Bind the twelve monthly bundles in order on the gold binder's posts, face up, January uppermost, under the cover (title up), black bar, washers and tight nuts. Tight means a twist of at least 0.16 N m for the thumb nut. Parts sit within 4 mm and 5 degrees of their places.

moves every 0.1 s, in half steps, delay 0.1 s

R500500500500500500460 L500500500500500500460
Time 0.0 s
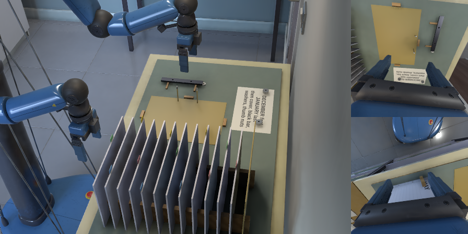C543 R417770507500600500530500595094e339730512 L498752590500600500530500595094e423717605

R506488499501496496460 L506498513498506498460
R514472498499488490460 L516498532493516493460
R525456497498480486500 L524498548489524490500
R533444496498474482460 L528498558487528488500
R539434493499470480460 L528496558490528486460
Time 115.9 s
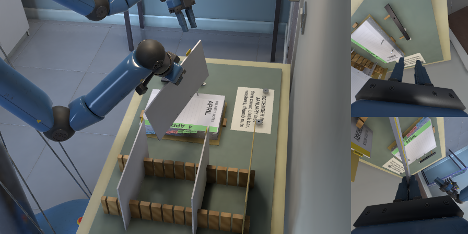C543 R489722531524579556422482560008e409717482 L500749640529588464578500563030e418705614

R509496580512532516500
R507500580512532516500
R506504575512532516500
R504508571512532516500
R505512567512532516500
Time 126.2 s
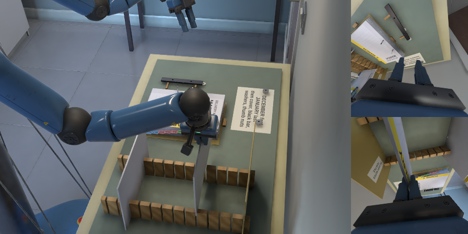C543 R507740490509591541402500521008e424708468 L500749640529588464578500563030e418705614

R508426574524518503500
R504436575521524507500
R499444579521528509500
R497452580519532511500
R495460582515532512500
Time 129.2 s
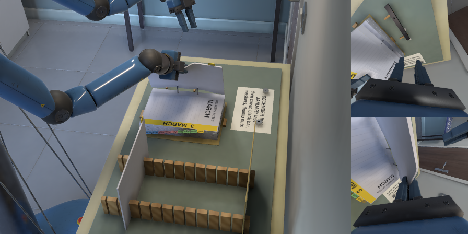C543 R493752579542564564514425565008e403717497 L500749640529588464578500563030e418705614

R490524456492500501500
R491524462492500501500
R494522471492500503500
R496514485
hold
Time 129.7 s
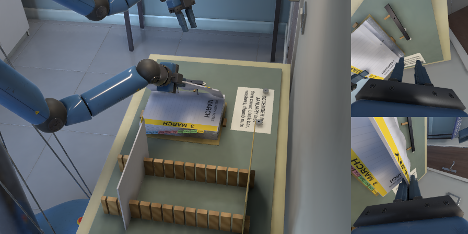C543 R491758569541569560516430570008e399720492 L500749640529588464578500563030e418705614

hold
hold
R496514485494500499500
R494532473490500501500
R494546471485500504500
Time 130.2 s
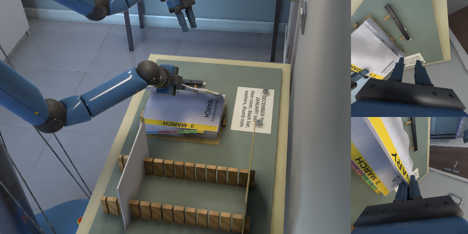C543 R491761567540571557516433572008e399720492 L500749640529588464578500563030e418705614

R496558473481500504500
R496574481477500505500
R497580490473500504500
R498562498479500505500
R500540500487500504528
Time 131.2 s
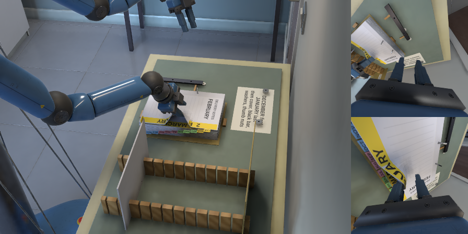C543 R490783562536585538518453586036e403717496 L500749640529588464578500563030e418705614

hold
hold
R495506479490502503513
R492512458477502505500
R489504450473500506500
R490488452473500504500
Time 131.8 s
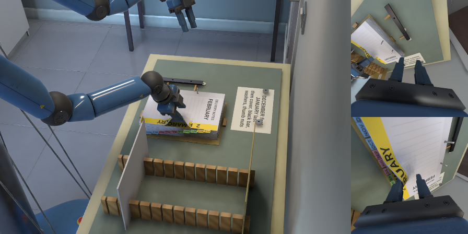C543 R488785556534589529520463591036e403718496 L500749640529588464578500563030e418705614

R490470454475500505500
R490454456477498505472
R489444462478486501500
R488440470480472495500
R485438476487466492500
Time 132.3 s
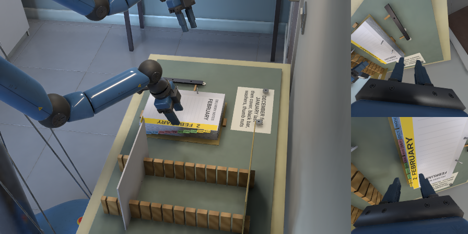C543 R486775546531594512516483597049e401719494 L500749640529588464578500563030e418705614

R485438478491464493500
R483438476493464493500
R481438473495464493500
R480442471495464491500
R478446469495462491500
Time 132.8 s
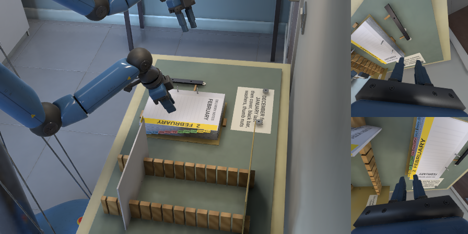C543 R482758539534593515482491598021e396722489 L500749640529588464578500563030e418705614

R475450462497462494500
R472456456497464494500
R471464448497464494500
R470470441499462494500
R466476437499462494500
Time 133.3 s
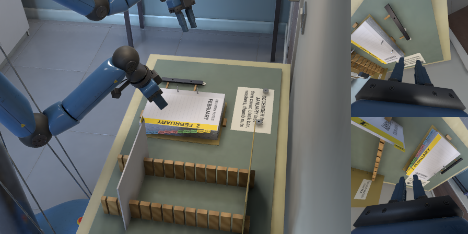C543 R474745528534591524448497586021e389726482 L500749640529588464578500563030e418705614

R465484433497464492500
R463490430495464491500
R463494432497464494500
R464498437497462494500
R466504441495462493500
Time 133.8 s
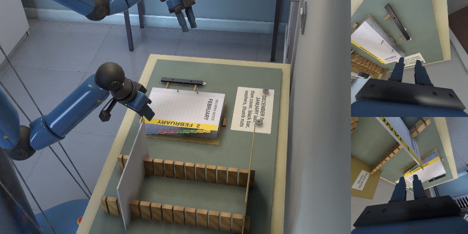C543 R464741507530589535420504559021e378729473 L500749640529588464578500563030e418705614

R469508447495464493500
R472512456495464493500
R477516465493464493500
R481520473493468495500
R488524482492480497500
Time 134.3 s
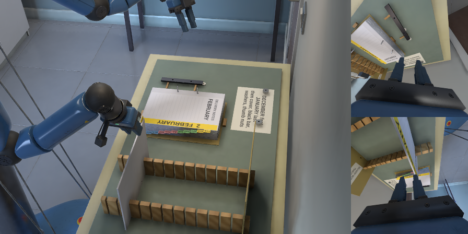C543 R456743496523589539406511531021e372729471 L500749640529588464578500563030e418705614

R495524489492494499500
R499516496
hold
hold
hold
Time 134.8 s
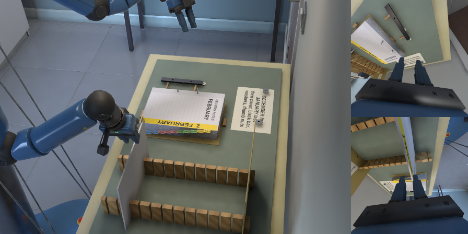C543 R455748493521590537403514522021e370730470 L500749640529588464578500563030e418705614

R499518496494500501500
R497540490490500503500
R498556486488500502500
R496560485486500502500
R496548487488500502500
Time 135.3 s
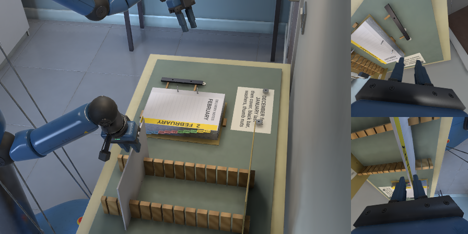C543 R454759490519594528403514521021e367730470 L500749640529588464578500563030e418705614

R499530492492500503500
R499514496494500501500
hold
hold
R500498500500500500478
hold
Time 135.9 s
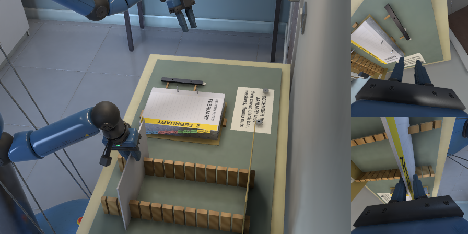C543 R454763489518595524403514520021e366730470 L500749640529588464578500563030e418705614

hold
R500500500
hold
hold
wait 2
R502478502
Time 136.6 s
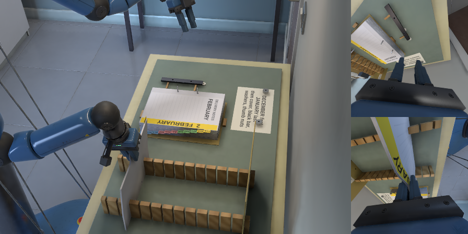C543 R454763489518595524403514520008e367730470 L500749640529588464578500563030e418705614

R503454508502500498500
R503434521508500497500
R506420533516500498500
R509412550521500497500
R514412562525502495500
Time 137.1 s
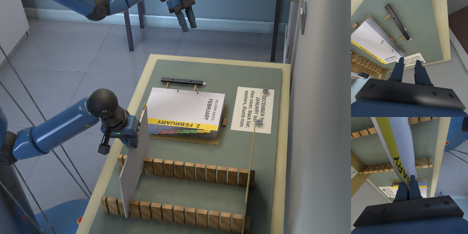C543 R455750493520593530403514521008e371729471 L500749640529588464578500563030e418705614

R517418569528510500500
R519428569527520506500
R523438568525526509500
R525446570523528511500
R527454572520530513500
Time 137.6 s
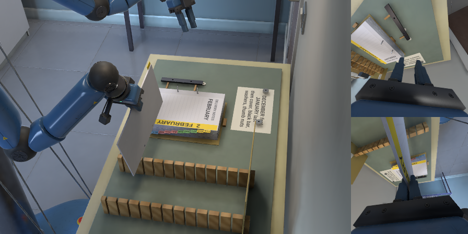C543 R461728514524584549408504539008e386727474 L500749640529588464578500563030e418705614

R529460571518530515500
R530466573516530514500
R532474573514530516500
R532482575514532516500
R532486573514532516500
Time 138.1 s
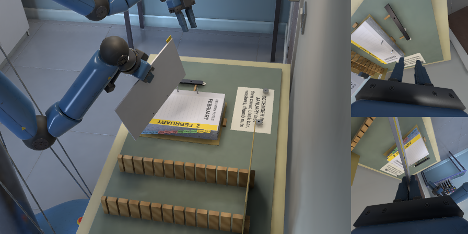C543 R468719532527580554422486561008e395724481 L500749640529588464578500563030e418705614

R532492573514532516500
R533498571514532516500
R533504571514532516500
R533510569514532516500
R532516565514532516500
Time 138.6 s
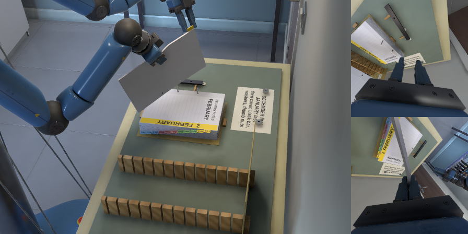C543 R479719554531578555450464579008e403719492 L500749640529588464578500563030e418705614

R532520563514532516500
R530526559514530516500
R529530554514530514500
R528534550516532516500
R526540544518532517500
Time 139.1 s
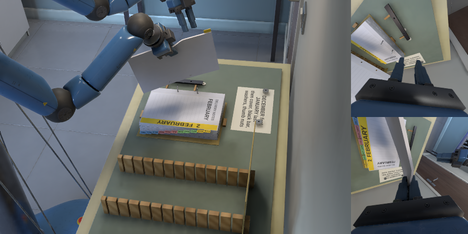C543 R486725570535576555478450584008e406715498 L500749640529588464578500563030e418705614

R523544537518530515500
R520546531520528515500
R517550524522524513500
R515554520523520511500
R508556513522512505500
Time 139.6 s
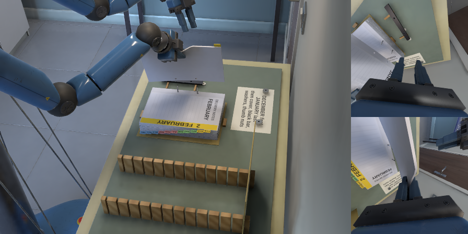C543 R493739581540571559511433573008e406714501 L500749640529588464578500563030e418705614

R503554506518506498500
R500544498512502498500
R498530488506500499500
R494522471
R490522456498500500500
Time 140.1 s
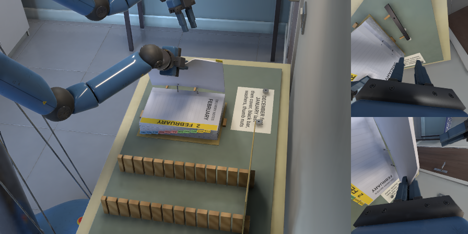C543 R494750582542564565514425565008e404716498 L500749640529588464578500563030e418705614

R490522452494500501500
R490524456492500501500
R491526462492500501500
R494524471492500501500
R496512485
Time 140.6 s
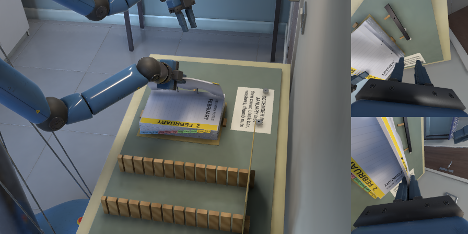C543 R491758570541568561515429569008e399720492 L500749640529588464578500563030e418705614

R499502496
hold
hold
R498514486494500501500
R496532473488500502500
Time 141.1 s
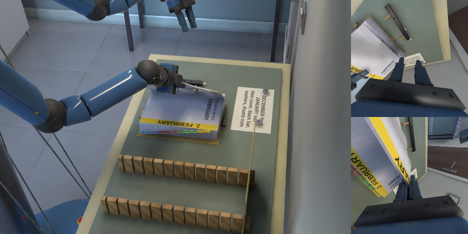C543 R491760568540570559515432571008e399720492 L500749640529588464578500563030e418705614

R494548471486502502500
R494558473481502504500
R496570481477502505500
R499576492475502505500
R500560498479500503500
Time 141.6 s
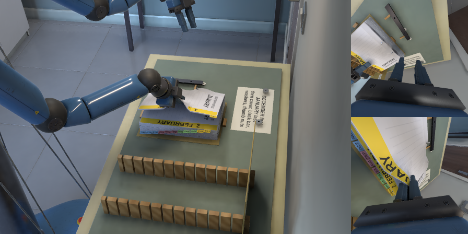C543 R489775562538580546518445582008e400720492 L500749639529588464578500563030e418705614

R502536500486500502528
R502514502
R500502502
hold
hold
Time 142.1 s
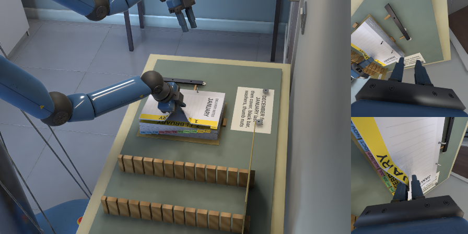C543 R490782562536585539518453586022e403717496 L500749639529588464578500563030e418705614

hold
hold
hold
R495506479488500502513
R492510458477500505500
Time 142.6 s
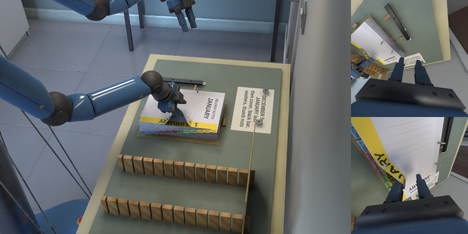C543 R489783560536586536519456588036e403718496 L500749640529588464578500563030e418705614

R490502452473500506500
R489490450473500506500
R490470454475500505500
R492456455477500505487
R502448456477490505500
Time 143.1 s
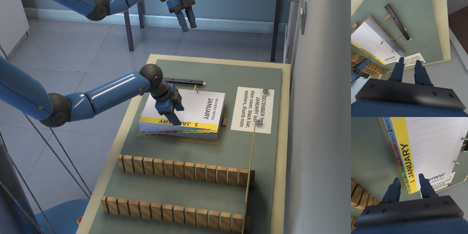C543 R487779549532593516520477595049e402718495 L500749640529588464578500563030e418705614

R514448455477480505500 L498496500500500498500
R528448455481474507500 L488482496505496495500
R539448453483468508500 L475466493508492489500
R547446450485466506500 L463448491512488484500
R552444446487464504500 L453434488515486480500
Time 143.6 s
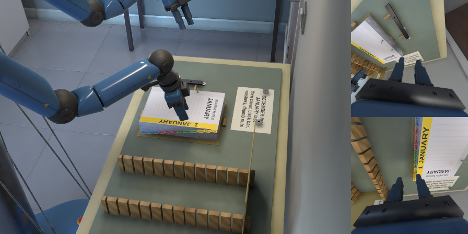C543 R495763535524597505495496600036e411714495 L495742639538588471574490567030e411713610

R554442443489464505500 L446424485515484480500
R557442439491464507500 L440418484515484478500
R559440437493464507500 L438418483515484478500
R559440435493464505500 L440424482513484480500
R558438433493462505500 L448434483513486482500
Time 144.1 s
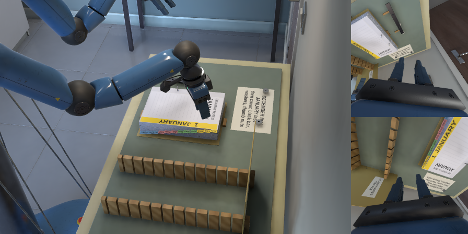C543 R509749520518598504464502593036e423705492 L480723635557582489560468573030e398721602

R552436428493462505500 L460448484510488485500
R548434426494462503500 L477472491505494493500
R544434427495464503500 L492492497
R538432426495464505500
R534432426495462505500
